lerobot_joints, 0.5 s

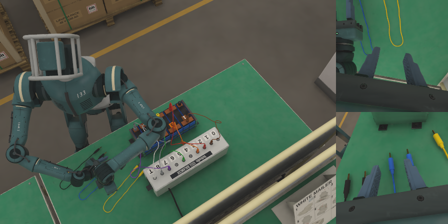R joints 76 9 -102 78 -43 58 -89, 337 129 51, -57 58 -58, 71 70 0, 44. L joints 93 38 -80 86 -84 97 -14, 513 170 220, 0 -11 -99, 90 44 -5, 44. Torso joints 371. Base. Camera 890 479 1617, -47 -1 -88, 5 100 -4
{"right_j1.pos": 75.5, "right_j2.pos": 8.8, "right_j3.pos": -102.4, "right_j4.pos": 77.5, "right_j5.pos": -43.1, "right_j6.pos": 58.2, "right_j7.pos": -88.9, "right_grip.pos": 40, "left_j1.pos": 93.5, "left_j2.pos": 37.6, "left_j3.pos": -80.3, "left_j4.pos": 86.4, "left_j5.pos": -83.6, "left_j6.pos": 97.1, "left_j7.pos": -13.8, "left_grip.pos": 40, "t1.pos": 370.5, "forward.pos": 0.0, "left.pos": 0.0, "turn_left.pos": 0.0}

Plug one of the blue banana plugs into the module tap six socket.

{"right_j1.pos": 74.2, "right_j2.pos": 7.9, "right_j3.pos": -102.8, "right_j4.pos": 76.8, "right_j5.pos": -43.8, "right_j6.pos": 57.1, "right_j7.pos": -89.4, "right_grip.pos": 40, "left_j1.pos": 93.1, "left_j2.pos": 37.9, "left_j3.pos": -80.0, "left_j4.pos": 86.9, "left_j5.pos": -83.3, "left_j6.pos": 97.0, "left_j7.pos": -16.0, "left_grip.pos": 40, "t1.pos": 370.6, "forward.pos": 0.0, "left.pos": 0.2, "turn_left.pos": 0.0}
